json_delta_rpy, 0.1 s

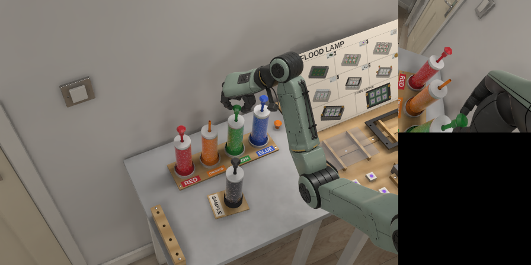R 699 209 238, 19 -5 -98, 45 89 4, 13, tips 20 33 149, 21 75 150, 8 54 76, -13 52 67. Camera -217 495 1339, 60 -11 -79, -21 -98 -2

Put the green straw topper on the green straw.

{"arm": {"grip": 0.09, "thumb": {"thumb_x": -1.3, "thumb_y": -9.8, "thumb_z": 1.9}, "index": {"index_x": -1.1, "index_y": 7.1, "index_z": 2.1}}}
